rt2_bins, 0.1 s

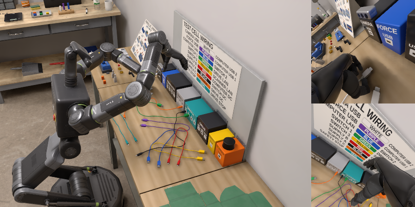R 594 -119 374, 0 0 -100, 100 0 0, 96, tips 15 -12 123, 21 106 124, 4 106 125, -13 107 122, -28 104 102. L 574 257 7, 10 -2 -99, -22 -98 0, 14, tips 17 -26 106, 17 -67 108, 6 -44 74, -10 -41 66, -21 -39 60. Base. Camera -3 -1412 1183, 29 75 -59, 93 -36 0

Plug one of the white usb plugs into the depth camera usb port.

0 128 128 128 128 128 128 0 128 128 128 128 128 128 128 128 128 128 128 128 128 128 128 128 128 126 128 128 128 217 128 128 128 128 128 128 128 128 128 128 128 128 128 128 128 128 128 128
